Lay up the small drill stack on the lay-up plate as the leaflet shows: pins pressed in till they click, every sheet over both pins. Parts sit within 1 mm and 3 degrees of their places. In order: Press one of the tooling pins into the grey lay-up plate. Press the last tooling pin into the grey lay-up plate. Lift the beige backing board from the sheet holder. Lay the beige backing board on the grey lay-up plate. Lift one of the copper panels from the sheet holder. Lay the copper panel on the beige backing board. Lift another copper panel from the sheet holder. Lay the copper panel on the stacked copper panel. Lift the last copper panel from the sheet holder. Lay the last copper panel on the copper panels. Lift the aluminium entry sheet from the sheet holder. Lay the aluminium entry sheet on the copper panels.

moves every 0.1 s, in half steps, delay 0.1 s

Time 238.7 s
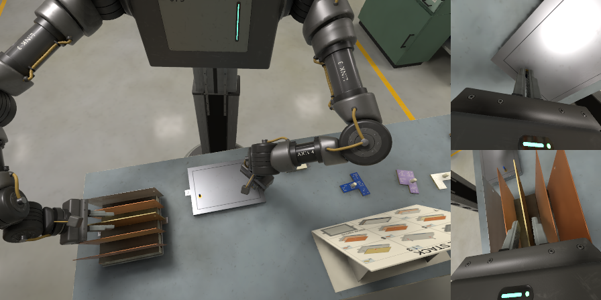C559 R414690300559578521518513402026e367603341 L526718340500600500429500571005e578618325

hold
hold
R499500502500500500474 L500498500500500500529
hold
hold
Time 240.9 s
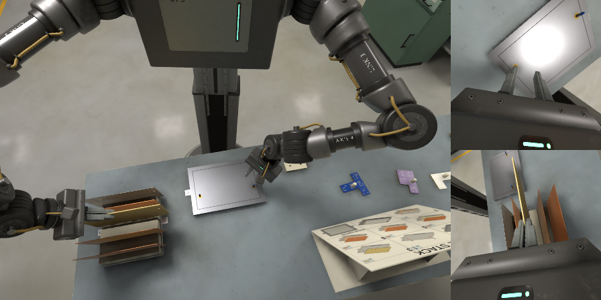C559 R424665299558579521518513402002e363591341 L522704342465594494425476562034e605615336

R541432501 L485480508496486541500
R543434502501500498500 L486478507496486541500
R543438502 L488478508495486540500
R545454506508502499500 L488478508495488540500
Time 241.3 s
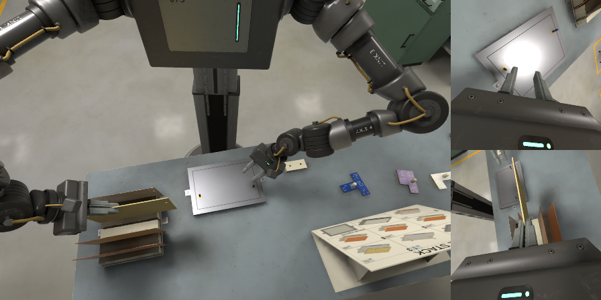C559 R433652299559578521518513402002e364585340 L520700343442581487428457555034e619620352

R543474511516504500500 L488478508495488540500
R544492516521506500500 L488476505495486540500
R544502519524508499500 L489476507496486539500
R546506523525510498500 L489476507496488539500
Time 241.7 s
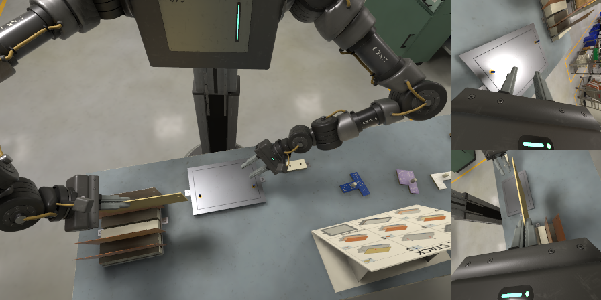C559 R442649302559575529514526404002e369585336 L517695344424562479437441551034e627624365

R547506522527510499500e525512482 L491476508495488540500e512518544
R544506522526508501500e528504482 L492476506495486540500
R546506520526508501500e529506485 L494474508496486539500
R546506520524510499500 L494474508496486539500
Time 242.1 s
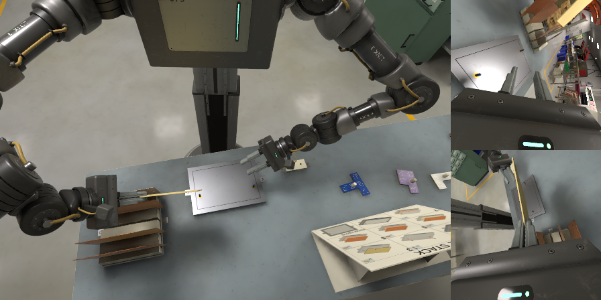C559 R451650306561569538508542410002e375587332 L516690346413539470451427548034e629629374

R547504522527510499500 L492474506495486540500
R544504522527508499500 L491474508495488540500
R544506522526508501500 L494474508496488539500
R546506520524510499500 L496474507496486539500
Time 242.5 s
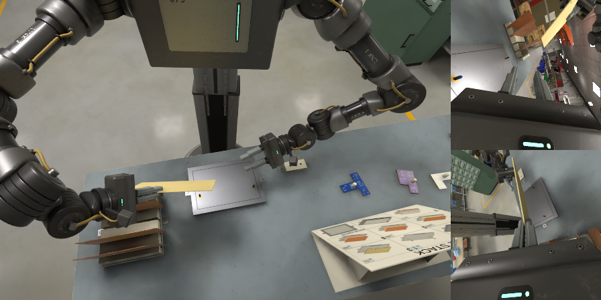C559 R460651310564562546502558419002e380593330 L514685347409513461468417547034e627636381

R549504520524510499500 L495474506496486539500
R546504520527508499500 L496474507496486539500
R546504520527508499500 L496474507496486539500
R546504520526510501500 L496474507496486539500
